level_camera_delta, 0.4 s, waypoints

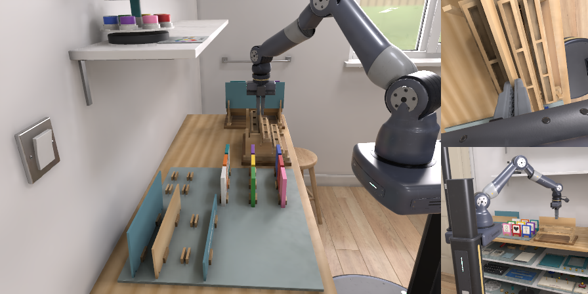R 151 412 1279, 0 100 -1, 100 0 -8, 4. Base. Camera 581, -1 40 91, 100 2 0

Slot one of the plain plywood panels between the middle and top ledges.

R501510500500500500496 B500500500
